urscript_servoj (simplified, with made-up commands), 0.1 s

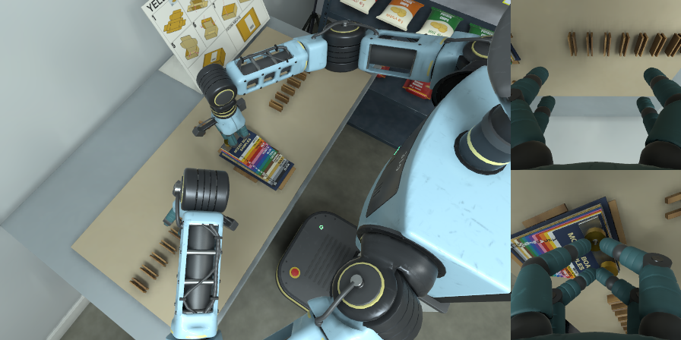R joints 72 5 -76 71 68 -101 83, 487 7 946, -4 -9 -100, 94 -35 0, 8, tips 18 -12 129, 19 12 129, -19 6 128, -19 -6 128. L joints 46 65 -43 133 63 -96 -34, 431 238 1020, 34 1 -94, -1 100 1, 98, tips 19 57 131, 19 -57 131, -19 -57 132, -19 57 131. Torso joints 738. Base. Camera 195 329 1674, 23 -34 -91, -83 -55 -1
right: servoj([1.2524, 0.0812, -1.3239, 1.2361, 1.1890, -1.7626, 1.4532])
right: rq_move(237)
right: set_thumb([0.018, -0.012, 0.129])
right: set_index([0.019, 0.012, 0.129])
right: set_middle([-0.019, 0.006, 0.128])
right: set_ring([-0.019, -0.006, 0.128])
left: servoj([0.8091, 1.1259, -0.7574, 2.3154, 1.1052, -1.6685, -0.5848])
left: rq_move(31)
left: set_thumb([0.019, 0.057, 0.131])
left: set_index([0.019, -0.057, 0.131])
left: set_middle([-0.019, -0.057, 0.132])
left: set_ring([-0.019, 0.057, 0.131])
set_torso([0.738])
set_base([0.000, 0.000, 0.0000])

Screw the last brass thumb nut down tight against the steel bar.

right: servoj([1.1826, 0.0519, -1.2462, 1.1973, 1.1586, -1.7910, 2.1003])
right: rq_move(255)
right: set_thumb([0.018, -0.001, 0.125])
right: set_index([0.019, -0.007, 0.121])
right: set_middle([-0.019, -0.008, 0.121])
right: set_ring([-0.019, 0.008, 0.120])
left: servoj([0.8127, 1.1226, -0.7570, 2.3078, 1.1077, -1.6703, -0.5899])
left: rq_move(30)
left: set_thumb([0.019, 0.058, 0.131])
left: set_middle([-0.019, -0.057, 0.131])
set_torso([0.737])
set_base([0.000, 0.000, 0.0002])
